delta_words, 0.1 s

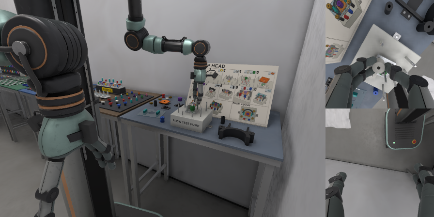R -146 237 236, 0 100 0, 30 0 95, 126, tips 0 -75 146, 12 74 147, -12 74 147. L 166 255 788, 0 100 0, -2 0 -100, 14, tips 0 16 145, 12 -14 146, -12 -16 146. Base. Camera 374, -1 35 94, 100 2 0

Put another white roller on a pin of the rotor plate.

R right 0 L down 4 close 14t500490496i500506498m500508497 B500500500
